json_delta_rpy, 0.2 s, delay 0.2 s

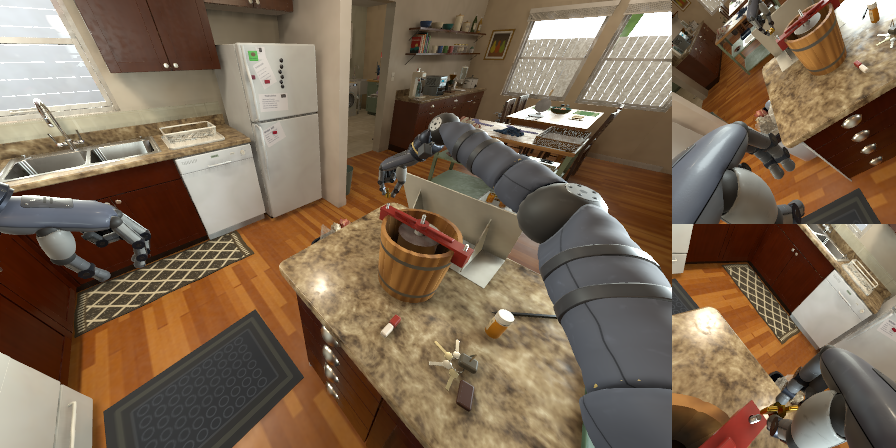R 720 -248 1170, 0 0 -100, 58 81 0, 4, tips 15 34 124, 15 60 126, 7 45 63, -10 43 56, -22 41 51. L 419 300 1244, 0 0 -100, -62 78 0, 30, tips 15 -24 124, 24 -69 125, 6 -69 125, -10 -40 66, -21 -39 59. Base. Camera 136 -11 1513, 79 -10 -61, -12 -99 0

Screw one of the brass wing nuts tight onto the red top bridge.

{"right": {"position": {"x": 0.4, "y": 0.3, "z": 0.3}, "rotation": {"roll": -0.2, "pitch": -0.2, "yaw": 0.0}, "grip": 0.00}, "left": {"grip": 0.30}}
